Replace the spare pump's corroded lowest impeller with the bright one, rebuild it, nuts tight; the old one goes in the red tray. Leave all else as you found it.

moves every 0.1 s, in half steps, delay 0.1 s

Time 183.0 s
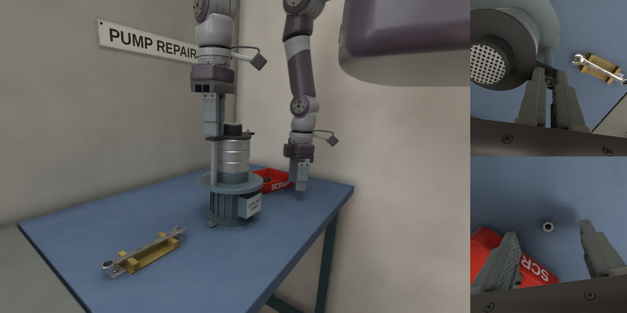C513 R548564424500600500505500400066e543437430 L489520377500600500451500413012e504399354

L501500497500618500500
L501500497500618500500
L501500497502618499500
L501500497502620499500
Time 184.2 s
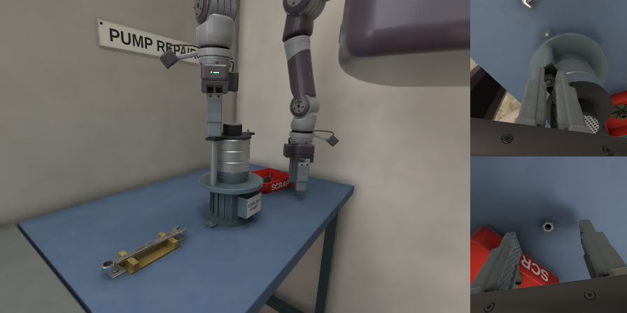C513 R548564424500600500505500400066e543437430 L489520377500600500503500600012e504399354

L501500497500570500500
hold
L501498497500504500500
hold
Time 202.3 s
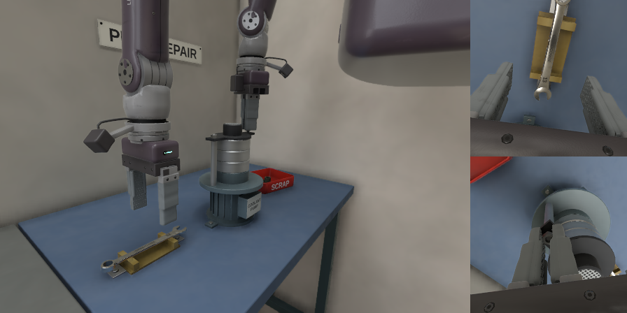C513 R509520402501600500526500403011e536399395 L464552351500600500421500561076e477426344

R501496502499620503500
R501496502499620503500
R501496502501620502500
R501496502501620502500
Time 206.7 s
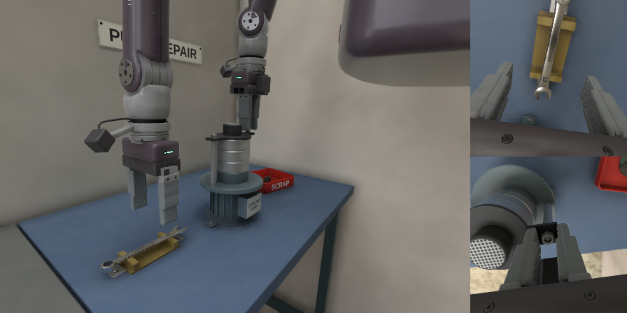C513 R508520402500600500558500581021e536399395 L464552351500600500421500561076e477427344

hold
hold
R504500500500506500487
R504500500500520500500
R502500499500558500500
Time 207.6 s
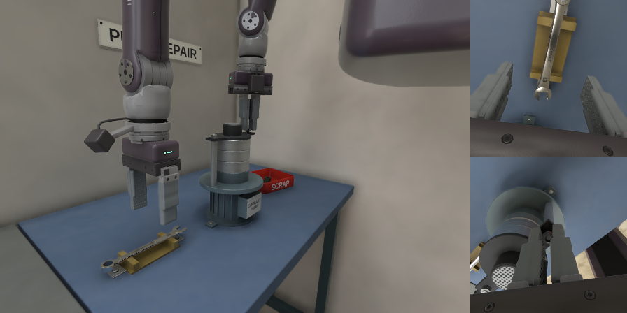C513 R508520402500600500598500520012e537399395 L464552351500600500421500561076e477427344

R503500501498618501500
R503500501498618501500
R503500501500618500500
R503500501500620500500
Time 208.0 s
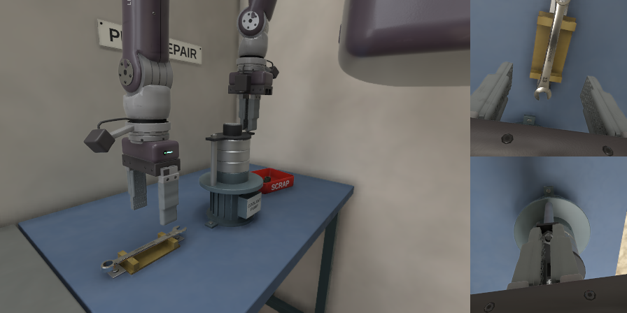C513 R509520402500600500578500437012e537399395 L464552351500600500421500561076e477427344

R503500501501620502500
R501500502499618503500
R501500502499618503500
R501500502501620502500
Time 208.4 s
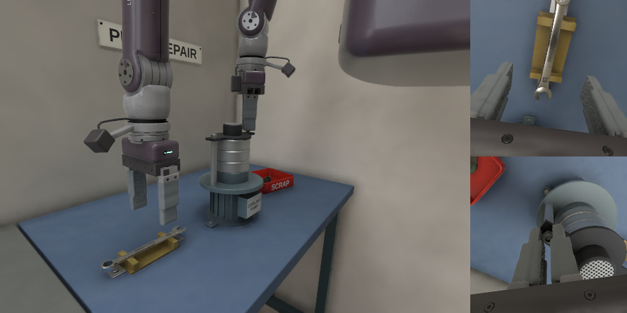C513 R509520402500600500500500400012e537399395 L464552351500600500421500561076e477427344

R501500502500620500500
R501500502499618503500
R501500502499618503500
R501500502498618501500
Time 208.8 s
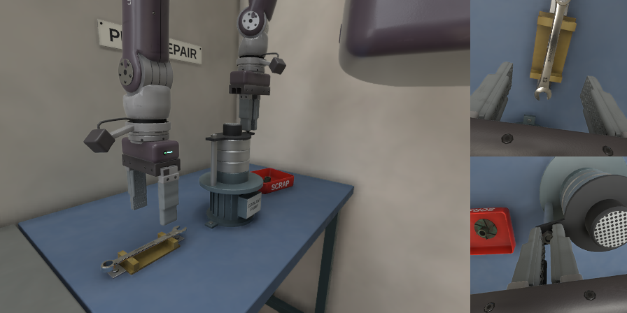C513 R509520402500600500423500437012e537399395 L464552351500600500421500561076e477427344

R501500502498618501500
R501500502501620502500
R501500502501620502500
R502500503499618503500
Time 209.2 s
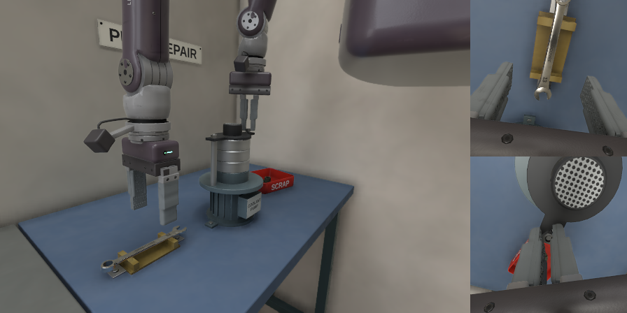C513 R508520401501600500402501520012e537399395 L464552351500600500421500561076e477427344

R504500502501618502500
R504500502501618502500
R504500502501610502500
R504500502501570502500
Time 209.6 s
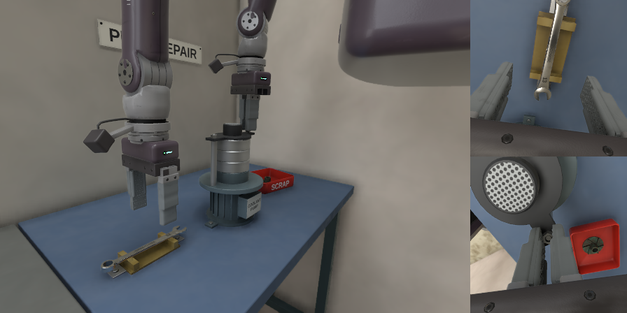C513 R508520402500600500453500588011e537399395 L464552351500600500421500561076e477427344

R503500501501526502500
hold
hold
R503500501500450500510
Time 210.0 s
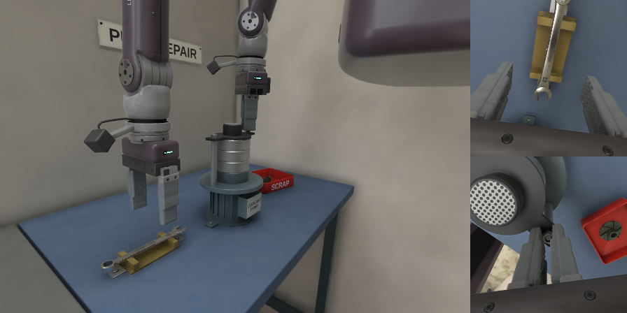C513 R508520402500600500473500596011e537399395 L464552351500600500421500561076e477427344

R503500501500400500509
R503498501501380502500
R503496501501380502500
R502498499502380499500
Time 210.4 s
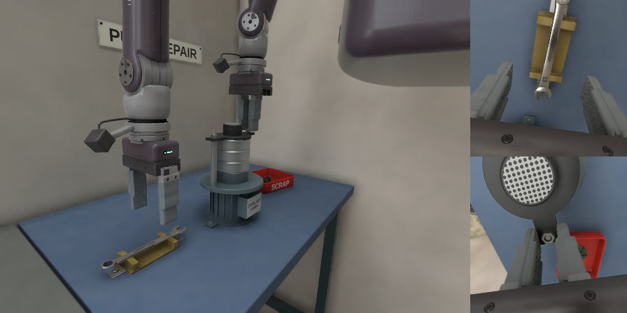C513 R509520402500600500417500556020e537399395 L464552351500600500421500561076e477427344

R502498499502380499500
R502498499500380500500
R503498501500380500500
R503500501500380500500
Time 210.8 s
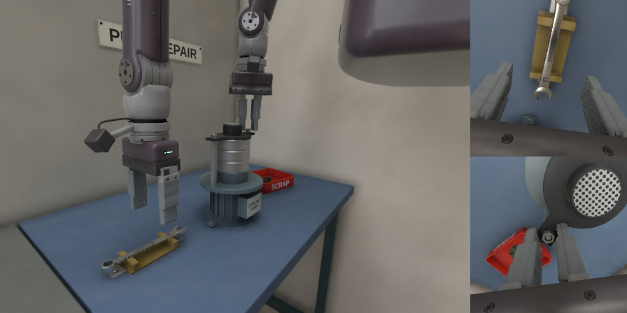C513 R508520402500600500404500471020e537399395 L464552351500600500421500561076e477426344

R503500501500380500500
R502498499502380499500
R502498499502380499500
R502498499500380500500
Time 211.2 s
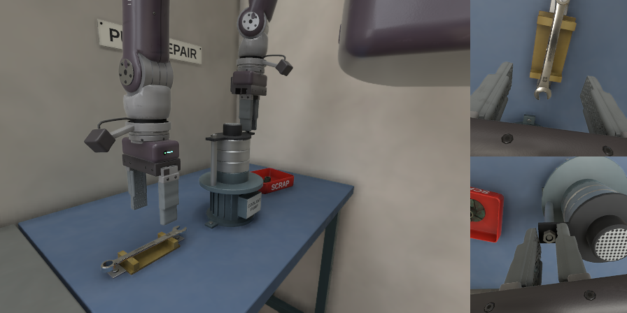C513 R508520402500600500463500407020e537399395 L464552351500600500421500561076e477426344

R503498501500380500500
R503498501502380499500
R502500499502380499500
R502500499500380500500
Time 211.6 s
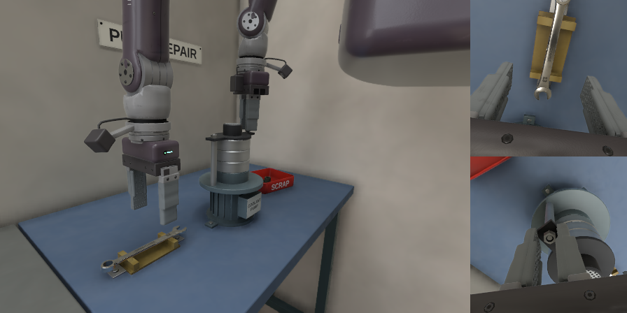C513 R509520402500600500550500413020e537399395 L464552351500600500421500561076e477426344

R502498499500380500500
R503498501500380500500
R503498501500380500500
R502498499501380502500
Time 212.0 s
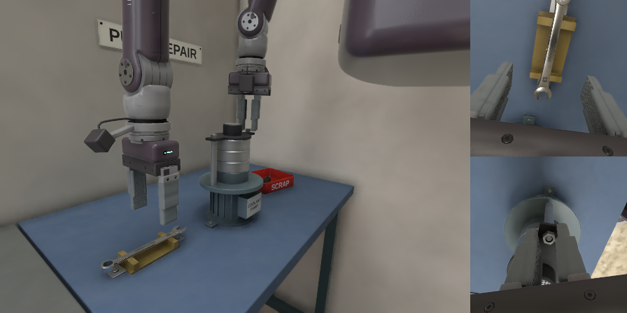C513 R508520402500600500599499485020e537399395 L464552351500600500421500561076e477426344

R502498499501380502500
R503498498502380499500
R504498500502388499500
R503500501500430500500
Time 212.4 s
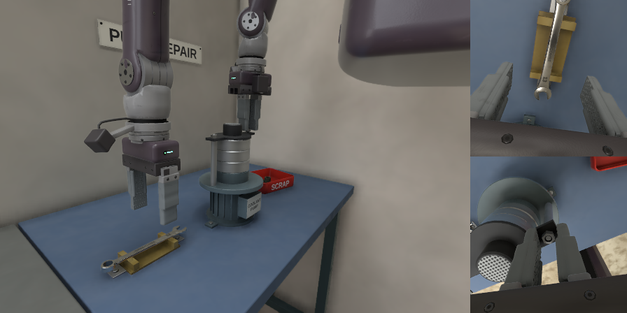C513 R509520402500600500574500567020e537399395 L464552351500600500421500561076e477426344

R503500501500474500500e493498504 Le502500499
R502498499
hold
hold
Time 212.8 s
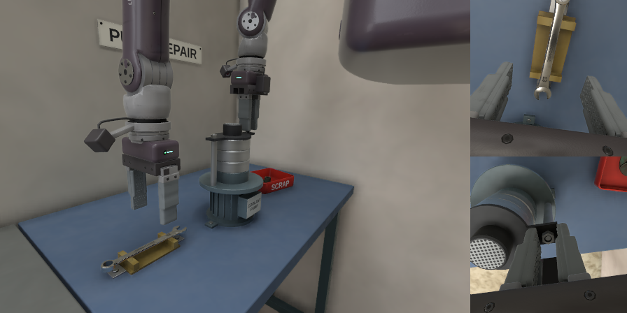C513 R508520402500600500558500581020e536399395 L464552351500600500421500561076e477426344

hold
hold
R504498500
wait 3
R502498499500506500488
R502498499500518500500
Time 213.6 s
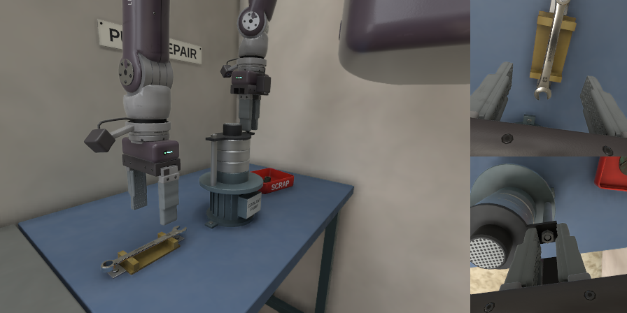C513 R509520402500600500559500581020e536399395 L464552351500600500421500561076e477427344

R502498499499556503500
R503500501499596503500
R503500501498616501500
R503500501498618501500
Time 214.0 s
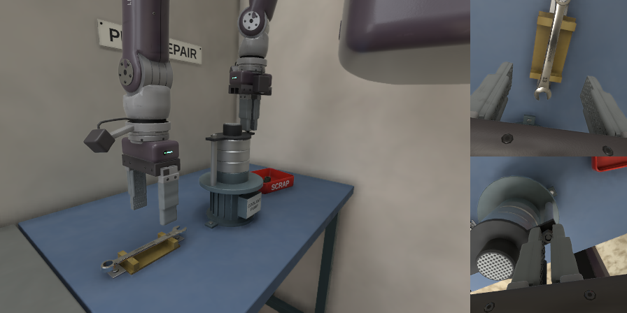C513 R509520401500600500586500551012e537399395 L464552351500600500421500561076e477427344

R503500501500618500500
R503500501498620501500
R504500502498620501500
R504500502500618500500
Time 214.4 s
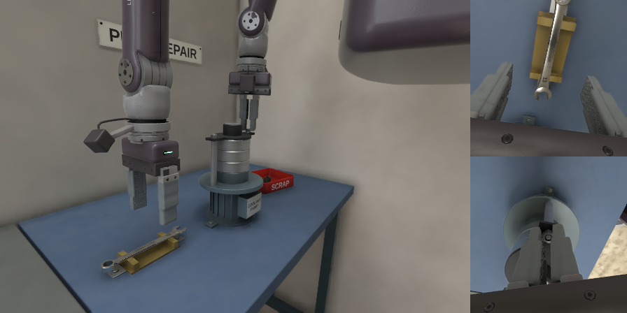C513 R508520401500600500594500466012e536399395 L464552351500600500421500561076e477427344

R504500502500618500500
R505500501498620501500
R505500501498620501500
R504500500500618500500
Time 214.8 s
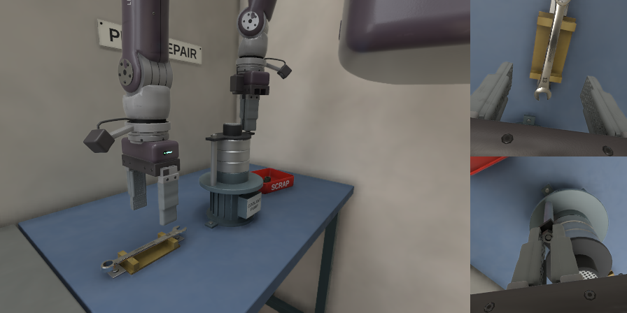C513 R508520402500600500533500406012e537399395 L464552351500600500421500561076e477427344

R504500500500618500500
R504500500498618501500
R504500500498618501500
R504500500498620501500
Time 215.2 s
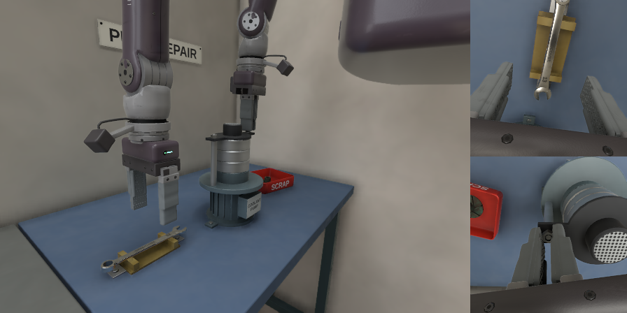C513 R508520402500600500448500415012e537399395 L464552351500600500421500561076e477427344

R504500500498620501500
R504500500498618501500
R504500500498618501500
R504500500498620501500
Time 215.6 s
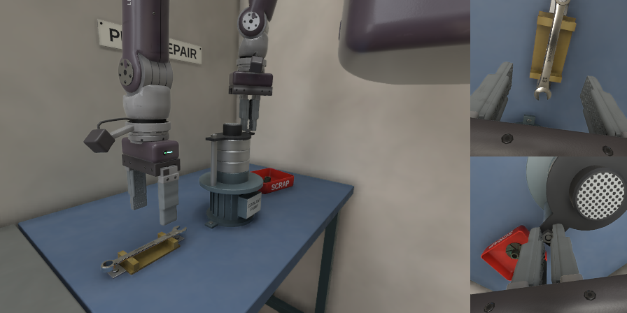C513 R509520402500600501401500487012e537399395 L464552351500600500421500561076e477427344

R503500498498620501500
R503500498498618501500
R502500499499618503500
R502498499501612502500
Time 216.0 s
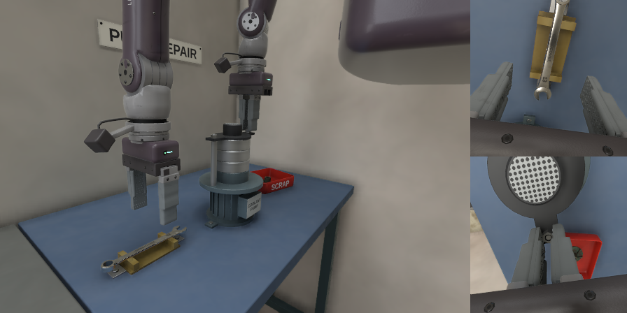C513 R509520402500600500427500568012e537399395 L464552351500600500421500561076e477427344

R502498499500570500500
R503498501500524500500
hold
hold
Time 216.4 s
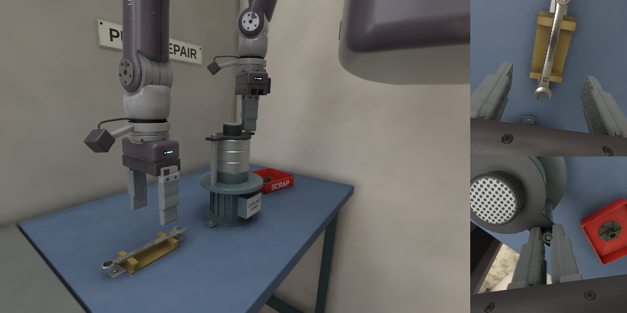C513 R509521402500600500472500596012e537399395 L464552351500600500421500561076e477427344

R502498499500452500510
R502498499500402500509
R502500499500382500500
R503500501500380500500
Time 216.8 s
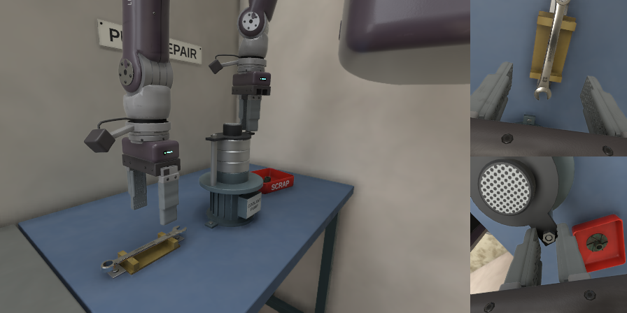C513 R509520402500600500441500580021e537399395 L464552351500600500421500561076e477427344

R503498501500380500500
R502498499500380500500
R502498499500380500500
R502498499502380499500
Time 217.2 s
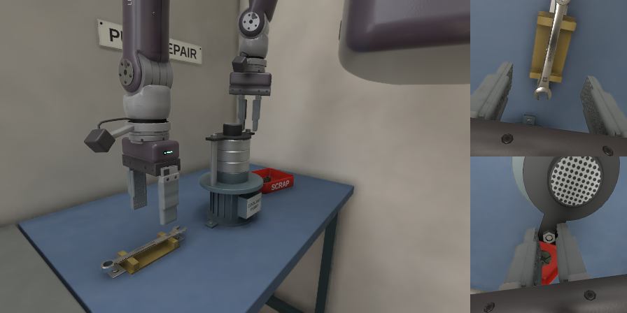C513 R509521402500600500400500504021e537399395 L464552351500600500421500561076e477427344

R503498501502380499500
R502498499500380500500
R502498499500380500500
R503500501500380500500
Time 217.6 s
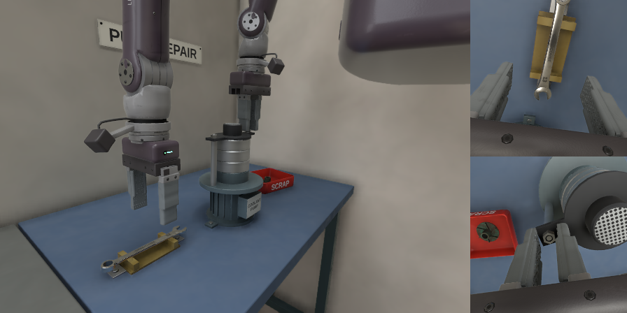C513 R509520402500600500435500424021e537399395 L464552351500600500421500561076e477427344

R503500501502380499500
R502498499502380499500
R502498499500380500500
R503498501500380500500
